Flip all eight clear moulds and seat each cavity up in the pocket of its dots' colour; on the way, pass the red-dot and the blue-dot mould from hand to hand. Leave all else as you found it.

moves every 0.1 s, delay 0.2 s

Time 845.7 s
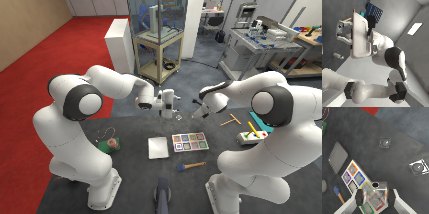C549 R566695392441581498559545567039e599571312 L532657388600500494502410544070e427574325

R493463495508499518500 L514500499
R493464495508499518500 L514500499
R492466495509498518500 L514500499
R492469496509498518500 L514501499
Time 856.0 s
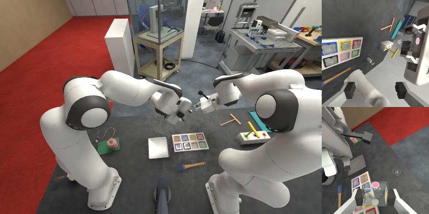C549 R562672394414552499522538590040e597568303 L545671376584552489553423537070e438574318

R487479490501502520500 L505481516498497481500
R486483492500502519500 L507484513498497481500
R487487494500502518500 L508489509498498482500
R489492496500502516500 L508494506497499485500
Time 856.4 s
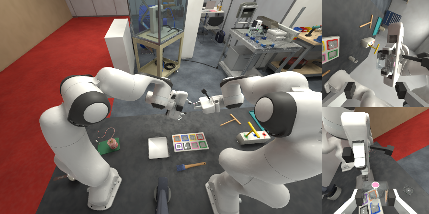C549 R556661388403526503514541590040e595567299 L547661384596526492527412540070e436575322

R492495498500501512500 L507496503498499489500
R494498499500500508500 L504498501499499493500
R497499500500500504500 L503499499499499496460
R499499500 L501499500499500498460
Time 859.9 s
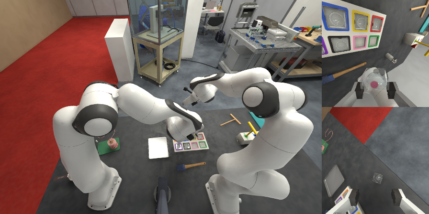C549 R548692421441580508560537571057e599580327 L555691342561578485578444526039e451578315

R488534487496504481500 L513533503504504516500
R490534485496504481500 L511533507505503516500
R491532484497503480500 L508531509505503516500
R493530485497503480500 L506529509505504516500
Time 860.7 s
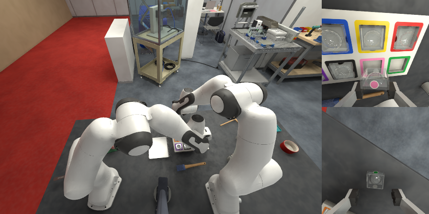C549 R540720412492600501580506560057e574589334 L564719345514599491599487511039e475597308

hold
L499502500
hold
R500502500 L499504500
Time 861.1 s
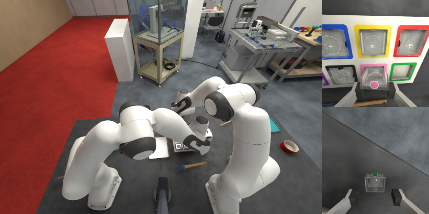C549 R540722411500600500581500558057e570590334 L564721346508600494599493510039e477599307

R500506500 L499509501
R500509499500501500500 L498512501
R500510499 L497514501
R500510500 L498510501500500501470
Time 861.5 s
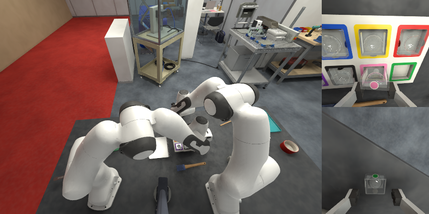C549 R540724411500600500581500558057e570591335 L565721346509599494599492510036e477599307

R500508500 L500502502
hold
hold
hold
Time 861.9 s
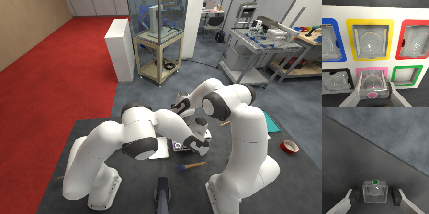C549 R540727411500600500582500558057e569593337 L564725346507600494599493510029e479601308

hold
hold
hold
hold
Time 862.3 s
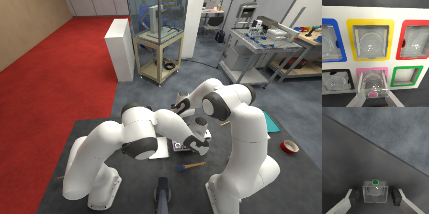C549 R540727411500600500582500558057e569593337 L564725346507600494599493510012e479601308

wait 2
L500500500500500500540
L500500500500500500540
L500500500500500500540
L500500500500500500540
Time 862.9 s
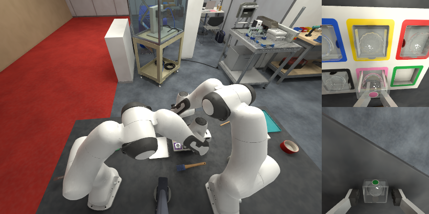C549 R540727411500600500582500558057e569593337 L564725346507600494599493510001e479601308

L500500500500500500533
hold
hold
hold
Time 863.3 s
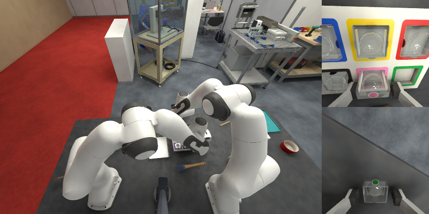C549 R540727411500600500582500558057e569593337 L564725346507600494599493510056e479601308

hold
R500501500 L500499501503500500500
R500503500 L499499501507500501500
R500504500 L499498501511500503500
L498498503516499503500
R500501500 L499498502513499502500
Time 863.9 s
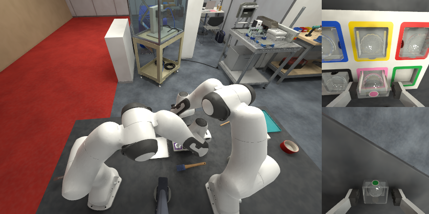C549 R540728411500600500582500558057e569593337 L564724346507600499599493509056e479601306

L500499500506500501500e500499497
R500500500500500500460 L500499502e497498510
R500500500500500500460 L499499501505500501500e500500497
R500500500500500500460 L498499502512500503500e505504476
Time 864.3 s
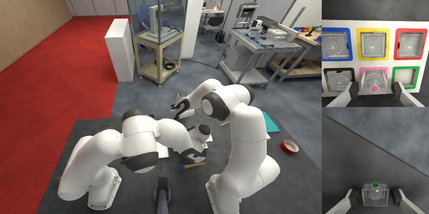C549 R540729411500600500582500558057e568594337 L563724347503599515599495509056e480601299

R500500500500500500460 L499498502517500503500e508507465
R500500500500500500460 L498497504519499503500e507510463
L499497503520499504500
L500498503520500504500
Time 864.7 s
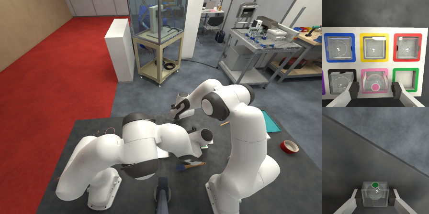C549 R540729411500600500582500558040e568594337 L563723348500595530600497509056e482602292

L501498502517500503500
L500499502513500502500
L500499501509500501500e502508488
L500500500504500501500
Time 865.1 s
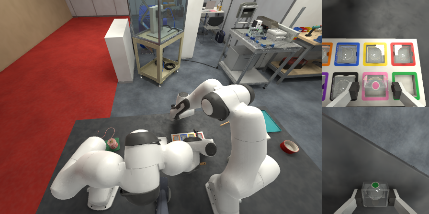C549 R540729411500600500582500558040e568594337 L562722350495584554600499509056e485609277

hold
hold
L500500500500500500460
L500500500500500500460
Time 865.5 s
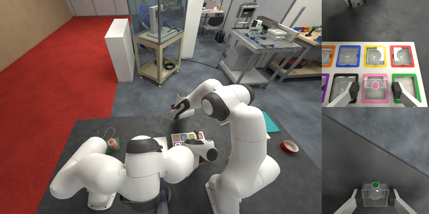C549 R540729411500600500582500558040e568594337 L562722350494579561600500509056e485610274

L500500500500500500460
hold
L500500500500500500460
hold
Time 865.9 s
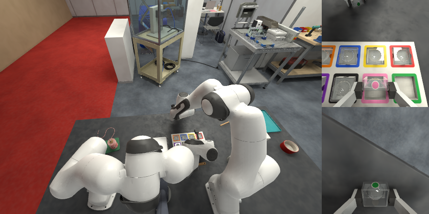C549 R540729411500600500582500558040e568594337 L562722350494579561600500509041e485611274

hold
R501496501501499502500 L500499500498500500500
R501490501501498506500 L500498500495500500500
R506482501501498511500 L500497500491500499500
R512474502502497516500 L500497500488500499500
R520468504503496519500 L500497500486500498500
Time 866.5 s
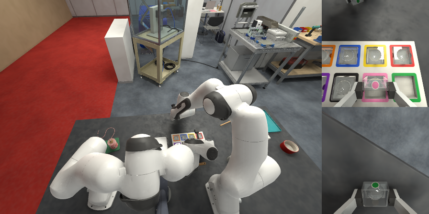C549 R540727411496600501581503559040e571593337 L562721350494581558600500509039e485609276

R526465503503496519500 L500498500485500498500
R531463501503497519500 L500499501485500499500
R533462500504497519500 L500499500485499499500
R535462498504496520500 L500499500485499498500
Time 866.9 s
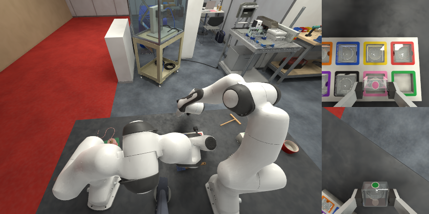C549 R548714412471596504574520564040e590585333 L562720350496591541600500509039e482603287

R535461495504496520500 L500500500485500498500
R534460492505497519500 L500500500484500499500
R532460489505496519500 L500500500484500499500
R530462486505496519500 L500500501485500498500
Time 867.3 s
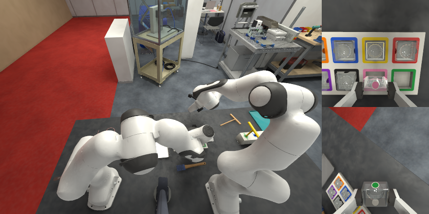C549 R563697411445583509563534570040e606577322 L562720350498598521600500509039e480600298

R528463484505496519500 L500501500485500498500
R524464481506496519500 L499501500485500499500
R521466478506496519500 L499501500484500499500
R516468477505496520500 L500502500484499498500
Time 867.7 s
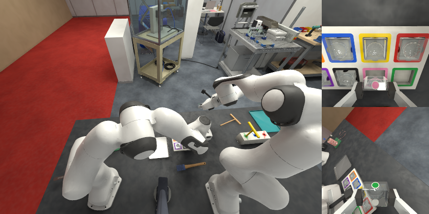C549 R576681405425565512549543576040e606571308 L563720350500600499600500509039e477600309

R513470476505495520500 L500502500485499498500
R510474476506495519500 L499503499485500499500
R507477478506496519500 L500503499485500499500
R504481480505495519500 L500503500485500499500
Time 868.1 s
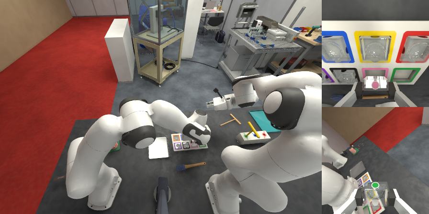C549 R583667395409540512532547582040e604568301 L562721349503597477600500510039e475602318

R502485483505495520500 L500502499484500499500
R500490488505496517500 L499502499486499498500
R500495494504497513500 L499502499490499499500
R500498498502498508500 L500501500494500499500
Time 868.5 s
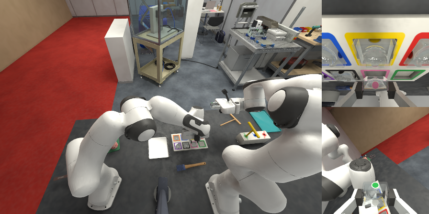C549 R585658386401513508514546588040e608569301 L563722349504590456600500509039e475607326

R501499499500499504500 L500501500
L500500500499500500500
R500500500
hold
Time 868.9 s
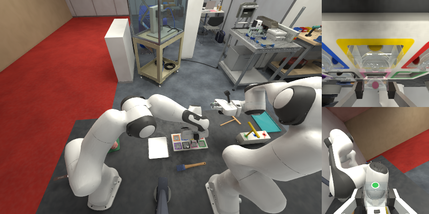C549 R585657385400500506505544590040e614571303 L562722349506585447600499510039e474609329

L500502500497500500500
L500504499493500499500
L499505499490500499500
L500504500490500499500
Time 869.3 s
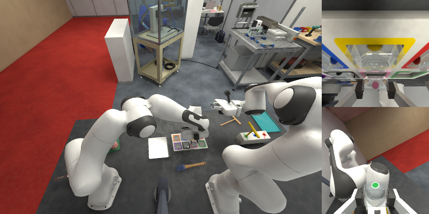C549 R585657385400500506505544590040e614571303 L563722349505584446600500509039e474610330

L500503501491500499500
L500502501493500499500
L500502500496500500500
L500501500498500500510
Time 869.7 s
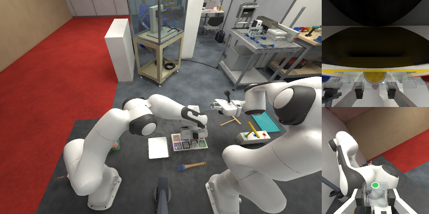C549 R585657385400500506505544590040e614571303 L562724349506575434600500509039e474616335

L500501500
hold
hold
hold
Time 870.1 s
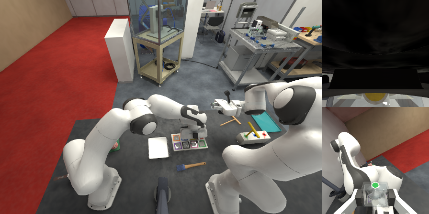C549 R585657385400500506505544590040e614571303 L562725349506572431600500509049e474618336

hold
L500494500500497497500
R499500500 L500487501501495493500
R497500500 L499477506503493488500
R495500501 L496470508503491485500
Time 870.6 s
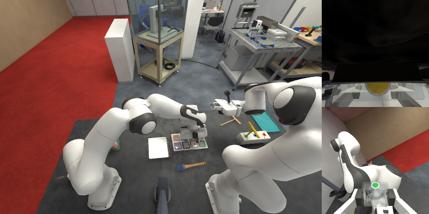C549 R585657385400500506505544590040e614571303 L562724348509572431599498511049e473617336

R492500501 L494465513503490485500
R490500500 L492464514503490485521
R488500500 L490462517503490484500e474468493
R487500501 L489462520503490485500
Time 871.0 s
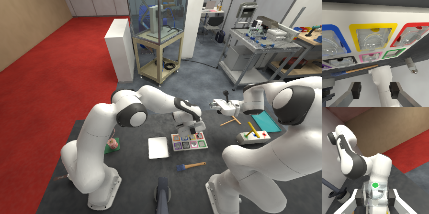C549 R582657385400500505505544590040e613571303 L561710353535570438594474524049e464602336

R485500501 L488462522503491485500
R483500501 L488462523503491485500
R482500501 L488461524503491485500
R482500501 L488462524503491484500
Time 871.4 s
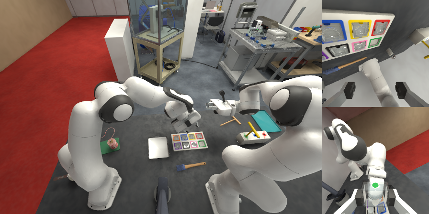C549 R576657385400500505505544590040e611570303 L556693362560561449580451536070e452589333

R481499501 L488464524503491484500
R480499501 L490466523503491485500
R480500501 L492468523503491485500
R480500501 L493470522503491484500
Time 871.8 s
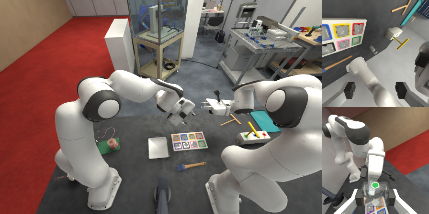C549 R568657386400500505505544590040e607569303 L550676372580547462560432543070e442581329

R480500501 L495473520503491484500
R481500501 L497476518503491484500
R482500501 L501480515503490484500
R483500501 L504484512503490484500
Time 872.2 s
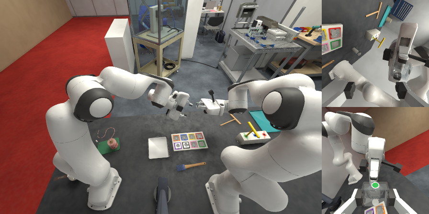C549 R559657386400500505505544590040e603569303 L548664382593527477535418545070e436577327

R484500500 L506489507502492486500
R488500500 L506495505502493489500
R493500500 L506498502501496492500
R496500501 L504499500501498495460
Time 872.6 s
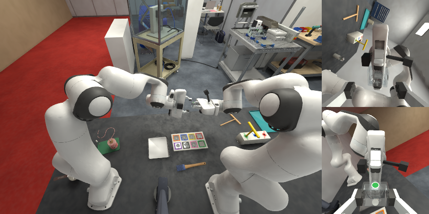C549 R552657386400500505505544590040e601568303 L549658386599508490512411545070e435577328

R498499501 L502498500500499498460
R500498500 L501498499500500500460
L500499499500500500460
L500500499500500500460
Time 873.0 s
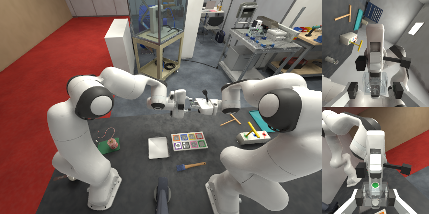C549 R550657387400500506505544590040e600568303 L551657387600500494502410544054e435578329

L500500500500500500490
L500500500500500500490
L500500500500500500490
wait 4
R500500500500500500517
hold
hold
hold
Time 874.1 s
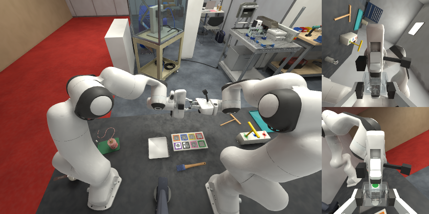C549 R550656387400500506505544590040e600568303 L551656387600500495502410543039e435578329

hold
hold
R502500500 L499500500500500502500
R505500500 L497501500501501505500
R512500502 L495503498502502508500
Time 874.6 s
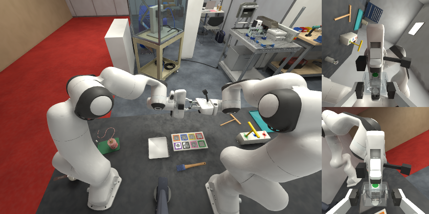C549 R550656387400500506505544590057e600568303 L551656387600500495502410543039e435578329

R520500504 L495506496502502512500
R527500505 L497509494502502514500
R532500507 L499511492503502515500
R538500509501500500524 L502514490503503515500
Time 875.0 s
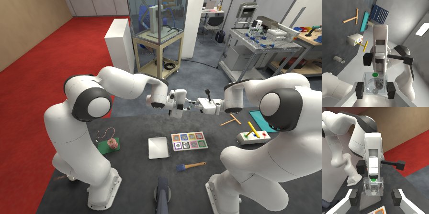C549 R555656387400500506505544590057e602568303 L549658386599512492514410541039e435576326

R541500508 L506517487502503515500
R545500507 L509520486502502515500
R548500507 L511521483503502515500
R550500506e529511502 L513523482503502515500
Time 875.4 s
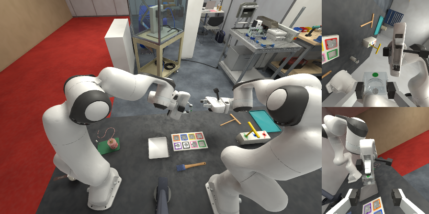C549 R572656391400500506505543590057e610571305 L550664381593534489536414537039e437576323

R551500504 L515524481502502514500
R553500503 L516526480502503514500
R554500501 L517528480503503515500
R554500498 L518529479503502515500
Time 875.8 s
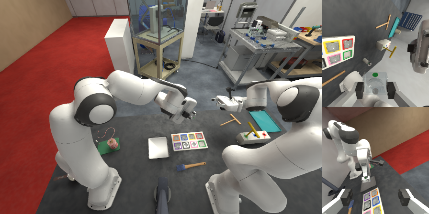C549 R591656393400500506505543590080e622575307 L554673375584552487553422533039e443578324

R553500496 L518529479503502514500
R552500495 L518529480503503514500
R550500493 L518530480503503514500
R548500491 L518530481503502514500
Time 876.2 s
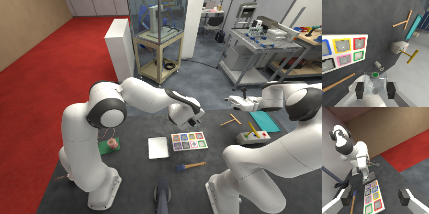C549 R617656393400500506505544590080e633580307 L563686365568572486573437527039e452583324

R545500490 L517530482503502514500
R541500489 L516530483504503514500
R538500488 L514529484504503514500
R534500488 L512528486504503514500
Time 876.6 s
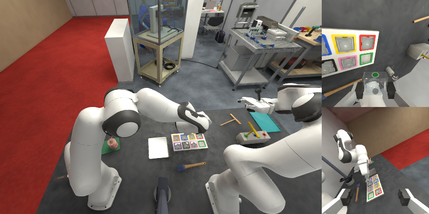C549 R639656389400500506505544590080e642586306 L571699357549586486586454522039e465590319

R529500489 L511527488504503514500
R523500490 L509525490503503514500
R517500492 L506523492504503514500
R512500494 L503520496504503512500
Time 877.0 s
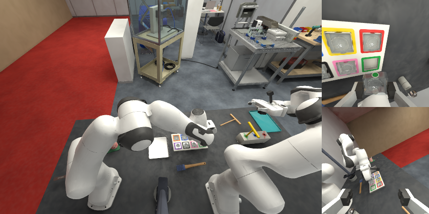C549 R654656383400500506505544590080e648592304 L576712351528595489595474515039e476600313

R506500497 L502515497503503509500
R502500499 L500508500502502505500
R500500500 L500503500501501502500
hold
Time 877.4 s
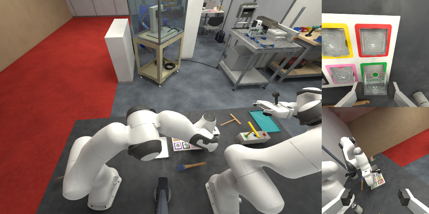C549 R660656381400500506505543590080e650594304 L578720348511599493599490511039e483608309

hold
R500500500
L500501500
L500504500
L499506501
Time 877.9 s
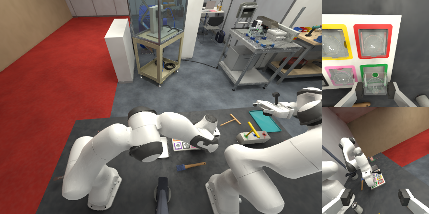C549 R660656381400500506505543590080e651594304 L578721349508600494599493509039e483609308

L499505501500499500500
L499504501
L499503501501500501500
L499503501502500502500
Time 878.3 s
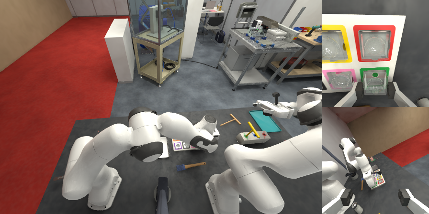C549 R660656381400500506505543590080e651594304 L578723349508600494599493510039e484610309

L500503500503500504500
L500504499504500504500
L501504499504500504500
L501503499
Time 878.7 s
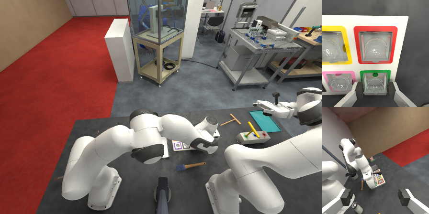C549 R660656381400500506505543590080e651594304 L578725349503600497599497510039e485612308

L500502500501500501500
hold
hold
L500500500500500500510
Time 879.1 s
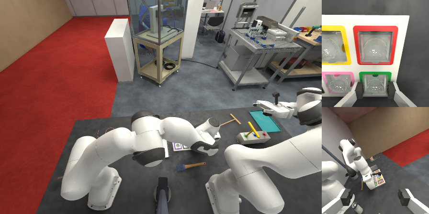C549 R660656381400500506505543590080e651594304 L578726349500600500600500510039e486613306

hold
hold
hold
L499494500
L498483501
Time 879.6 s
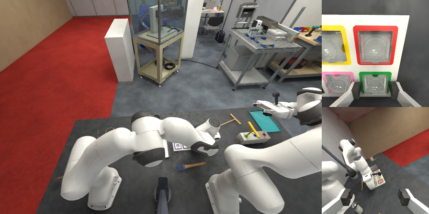C549 R660656381400500506505543590080e651594304 L578726349500600500600500510049e486613306

L493470505
L483462510
L474460515
L467464519e477467499
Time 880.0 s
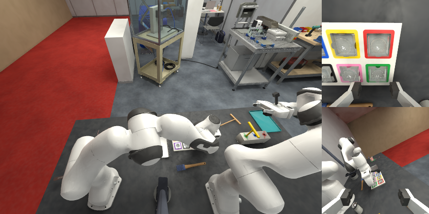C549 R660656381400500506505543590080e651594304 L575717350501600501600499510049e483608305

L464472520499500501531
L463478521
L465483520
L470488517
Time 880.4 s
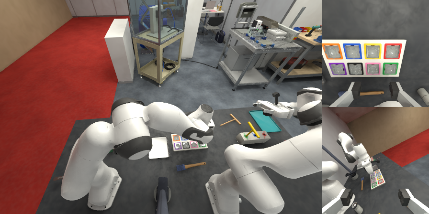C549 R660656381400500506505543590080e651594304 L563703357501600500600499510049e473594305

L479493512
L489497506500500501500
L496499502
L498500501
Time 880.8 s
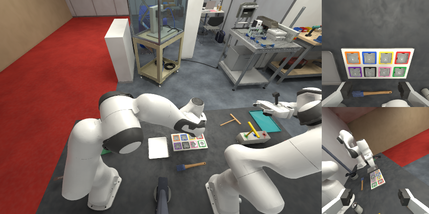C549 R660656381400500506505543590080e651594304 L550698365501600500600499510080e466586307

hold
hold
hold
hold
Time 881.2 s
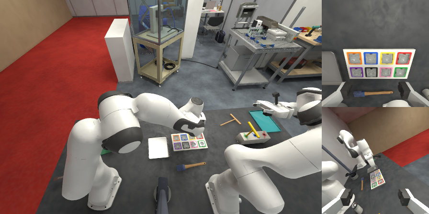C549 R660656381400500506505543590080e651594304 L549697365500600500600500510080e465586307

hold
hold
hold
hold
